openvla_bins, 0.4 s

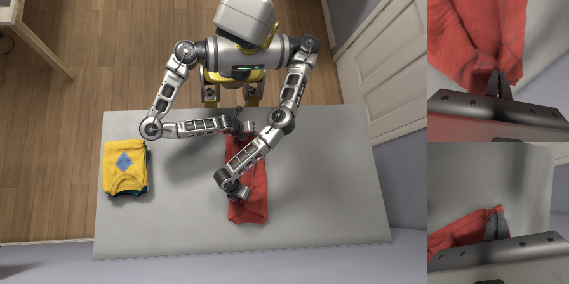R 188 -39 1131, 67 15 72, 74 -20 -64, 4. L 134 235 1039, 46 49 74, 75 23 -62, 4. Base. Camera 1902, 4 -26 -96

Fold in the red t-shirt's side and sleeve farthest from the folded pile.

128 128 128 128 128 128 4 128 128 128 128 128 128 6 128 128 128
